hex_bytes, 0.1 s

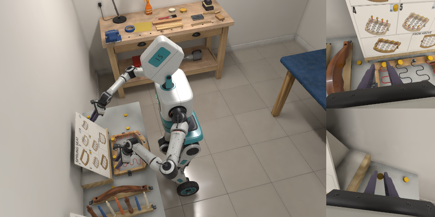R -650 1476 1253, -58 77 -25, -39 0 92, 24. L -393 1453 851, -53 85 -3, -20 -10 97, 42. Base. Camera 1568, -4 74 68, 100 6 0

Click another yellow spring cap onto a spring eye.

7CC7C96E77FC7FE80FE718127B17858237C372FABA800800800
